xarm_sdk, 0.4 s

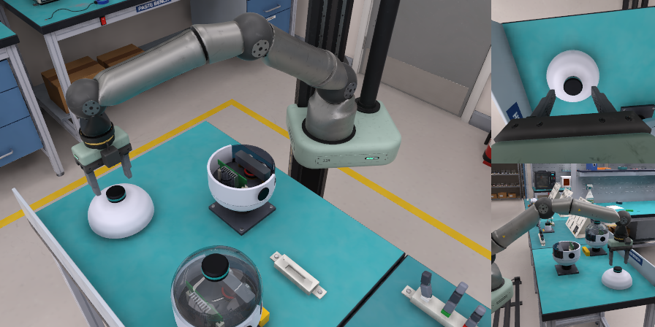R 350 -588 118, 0 1 -100, -64 77 1, 70. Base. Camera 1065 -337 799, -74 6 -67, 8 100 0
arm.set_servo_cartesian([350.4, -587.9, 117.8, 179.7, 0.3, -140.6])
arm.set_gripper_position(540)
base.move(0.0, 0.0, 0.0)

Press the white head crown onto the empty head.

arm.set_servo_cartesian([350.4, -587.8, 112.8, 179.9, 0.1, -140.6])
base.move(0.1, 0.0, 0.0)
